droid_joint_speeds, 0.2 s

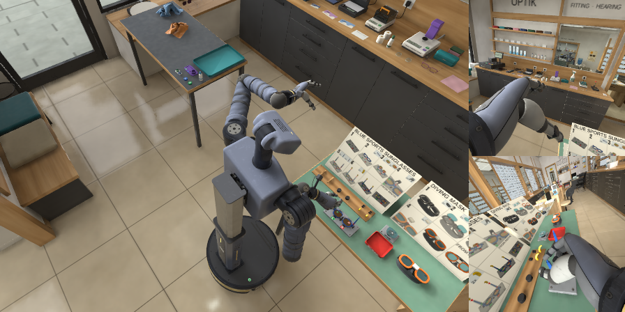R joints -7 14 -38 122 119 96 -42, 435 -213 986, 84 -10 -54, -6 -99 9, 8, tips 15 30 124, 16 61 125, 6 44 74, -10 40 66, -21 39 60. L joints 93 49 -53 141 44 -105 120, 475 152 1404, 69 -45 -57, -70 -62 -36, 96, tips 15 12 123, 21 -106 124, 4 -106 125, -13 -107 122, -28 -104 102. Torso joints 812. Base. Camera -400 -448 2372, 32 46 -83, 83 -56 1

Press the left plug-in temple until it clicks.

[0.00, 0.00, 0.00, 0.01, 0.00, 0.01, -0.01, 0.88, 0.000, 0.000, 0.000, -0.004, 0.007, 0.000, 0.000, 0.000, 0.000, 0.000, 0.000, 0.000, 0.000, 0.000, 0.000, 0.00, 0.00, 0.00, 0.00, 0.00, 0.00, 0.00, 0.00, 0.000, 0.000, 0.000, 0.000, 0.000, 0.000, 0.000, 0.000, 0.000, 0.000, 0.000, 0.000, 0.000, 0.000, 0.000, 0.000, 0.000, 0.000, 0.00]
